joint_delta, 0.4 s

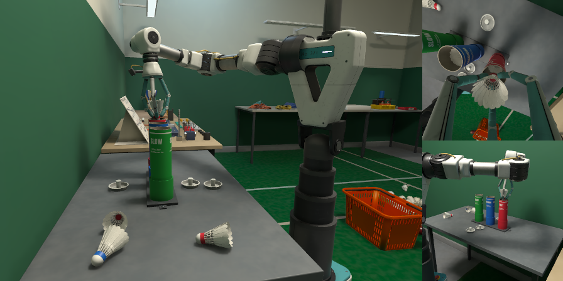R joints 118 93 -104 99 -83 102 -50, 379 -493 257, -5 11 -99, -54 -84 -7, 22, tips 0 -18 199, 17 9 199, -14 7 198. Torso joints 318. Base. Camera 876 490 374, -61 -77 -20, -79 62 2

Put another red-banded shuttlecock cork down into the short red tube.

R500510512559441488537505t500497500i503501500m497502500 B500500500
